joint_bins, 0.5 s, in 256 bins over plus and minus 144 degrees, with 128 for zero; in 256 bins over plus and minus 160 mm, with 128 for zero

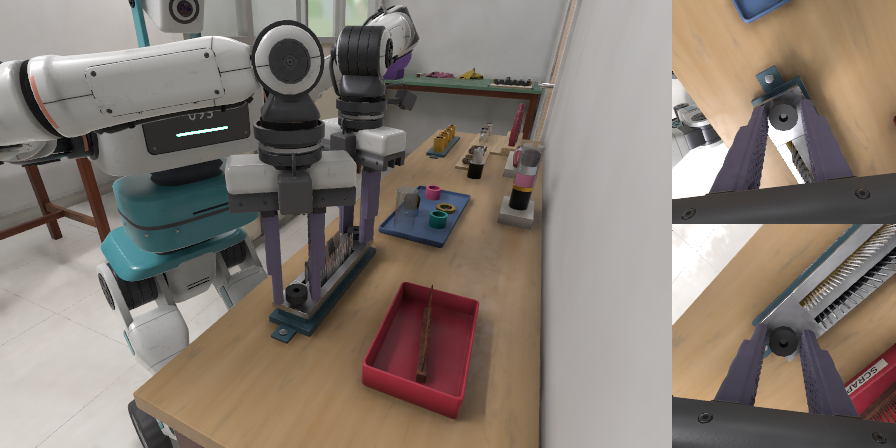R joints 104 18 -89 75 -78 99 -90, 518 -81 47, 0 0 -100, 55 84 0, 33. L joints 122 23 -110 91 -61 84 152, 460 88 47, 1 0 -100, 100 -1 1, 33. Torso joints 205. Base. Camera 813 -307 326, -63 63 -45, 70 72 2

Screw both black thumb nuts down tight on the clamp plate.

127 128 129 128 127 128 116 66 129 128 127 128 129 127 139 66 128 128 128 128
